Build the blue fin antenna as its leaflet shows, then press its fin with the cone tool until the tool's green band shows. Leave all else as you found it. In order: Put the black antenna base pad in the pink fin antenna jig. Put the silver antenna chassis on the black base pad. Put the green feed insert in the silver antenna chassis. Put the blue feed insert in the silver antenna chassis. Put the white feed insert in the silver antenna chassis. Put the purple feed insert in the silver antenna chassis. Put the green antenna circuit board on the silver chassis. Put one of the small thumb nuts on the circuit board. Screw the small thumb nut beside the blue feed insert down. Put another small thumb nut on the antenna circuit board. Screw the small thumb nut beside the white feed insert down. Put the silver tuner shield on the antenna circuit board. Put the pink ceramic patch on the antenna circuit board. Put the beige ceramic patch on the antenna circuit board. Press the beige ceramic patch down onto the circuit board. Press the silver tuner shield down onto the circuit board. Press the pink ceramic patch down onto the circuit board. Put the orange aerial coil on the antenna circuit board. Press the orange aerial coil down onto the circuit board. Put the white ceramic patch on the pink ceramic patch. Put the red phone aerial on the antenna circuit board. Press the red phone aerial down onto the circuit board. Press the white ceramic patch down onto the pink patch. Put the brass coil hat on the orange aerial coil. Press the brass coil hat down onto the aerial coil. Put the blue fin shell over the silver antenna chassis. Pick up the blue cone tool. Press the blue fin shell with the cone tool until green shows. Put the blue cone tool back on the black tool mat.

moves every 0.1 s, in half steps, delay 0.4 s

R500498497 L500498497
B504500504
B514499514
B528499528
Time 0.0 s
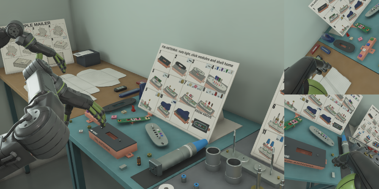C524 R444625484501600500597499526096t515488623i521606624m504606625r487607622l472604602e441586402 L392615587500600500404500474096t515512623i521394624m504394625r487393622l472396602e305601565

B540499541
B550499550
B558498557
B561499561
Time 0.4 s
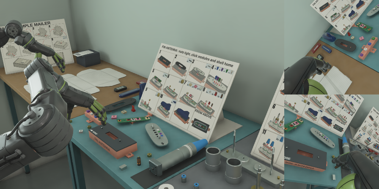C524 R447624489501600501595498530096t515488623i521606624m504606625r487607622l472604602e448586407 L390614590501600500405501470096t515512623i521394624m504394625r487393622l472396602e305601565

B560499561
R497498500 B555499556
B548499549
B538499538
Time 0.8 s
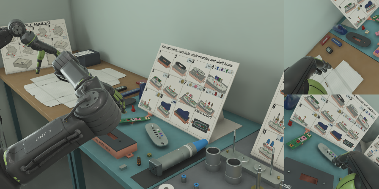C524 R462625512501600501589499545096t515488623i521606624m504606625r487607622l472604602e476586431 L390615602500600500411500454096t515512623i521394624m504394625r487393622l472396602e308601563

B526499526
B512500512
hold
hold
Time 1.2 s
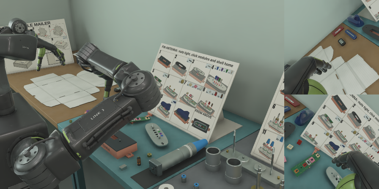C524 R471625534500600500581500558096t515488623i521606624m504606625r487607622l472604602e496586456 L386615613500600500419500442096t515512623i521394624m504394625r487393622l472396602e311601561

hold
hold
hold
hold
